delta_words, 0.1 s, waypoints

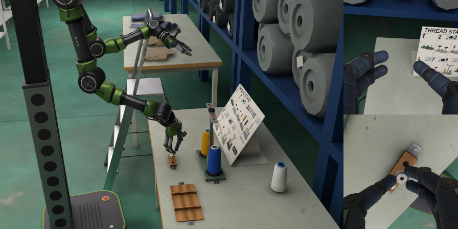R -7 977 1615, 1 100 0, -69 0 -72, 11, tips 0 -15 145, 12 13 147, -12 14 147. L 81 638 2100, 82 57 4, 6 0 -100, 36, tips 0 27 146, 12 -26 146, -12 -26 147. Base. Camera 1802, -1 44 90, 100 2 0

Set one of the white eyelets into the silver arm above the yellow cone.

R right 24 up 83 away 25 tipaway 0 close 11t500504499i500496499m500499499 L up 1 tipaway 0 open 1t500500500i500500500m500500500 B499500500
